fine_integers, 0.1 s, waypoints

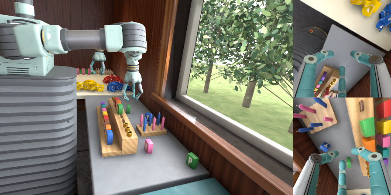R 507 -36 149, 10 2 -99, -64 77 -5, 33, tips 0 -19 147, 31 18 147, -17 10 146. L 365 398 203, 0 0 -100, 54 84 0, 49, tips 0 33 146, 28 -17 147, -28 -17 147. Base. Camera 230 -884 427, 37 88 -29, 93 -36 11
50655,-3630,14909,-10399,28546,-250,3349,0,-1929,14659,3063,1756,14682,-1677,1022,14615,36489,39820,20257,-8799,-30153,69,4939,0,3288,14641,2811,-1653,14668,-2811,-1652,14669,0,0,0

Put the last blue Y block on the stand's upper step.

56479,-4090,13245,-12863,26433,-184,3384,0,-1925,14663,3073,1761,14676,-1692,1063,14599,36479,39780,20293,-8801,-30152,52,4936,0,3311,14647,2818,-1663,14671,-2818,-1661,14672,-29,-16,-1
